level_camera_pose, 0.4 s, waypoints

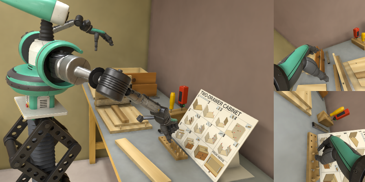R 192 590 1139, 33 94 -1, 22 -7 97, 7, tips 15 31 125, 15 62 125, 7 44 74, -10 40 66, -21 39 59. L -201 232 1684, 31 95 -1, -82 26 -52, 96, tips 15 12 123, 21 -106 124, 4 -106 125, -13 -107 122, -28 -104 102. Base. Camera 646, 2 30 95, 100 -5 0
R548647535533594499522493597007t500500500i500500500m500500500r500500500l500500500 L450558671531595499418526448096t500500500i500500500m500500500r500500500l500500500 B500500500

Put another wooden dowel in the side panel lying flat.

R548653535533594499522493597007i500501500
